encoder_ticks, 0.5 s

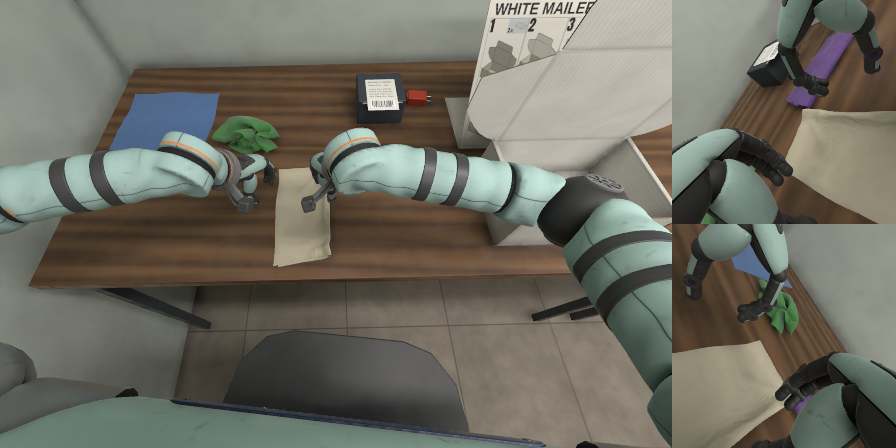R joints 68 24 -67 102 59 -89 84, 463 70 87, 0 0 -100, 86 51 0, 40, tips 13 13 104, 17 65 105, 4 66 105. L joints 48 69 -57 127 59 -72 77, 449 195 85, 0 0 -100, -95 32 0, 40, tips 13 -13 105, 17 -66 105, 4 -66 105. Torso joints 239. Base. Head 6 54. Camera 131 9 565, 47 6 -88, 10 -100 -1
2823,2321,1282,3207,2723,1039,3009,40,13,13,104,17,65,105,4,66,105,2598,2828,1401,3490,2714,1223,2928,40,13,-13,105,17,-66,105,4,-66,105,239,0,0,2048,2112,2666

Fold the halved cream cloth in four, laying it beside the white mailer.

2784,2286,1253,3136,2644,1108,2981,40,13,13,104,17,65,105,4,66,105,2559,2724,1374,3440,2616,1153,3034,40,13,-13,104,17,-66,105,4,-66,105,239,0,0,2048,2113,2666
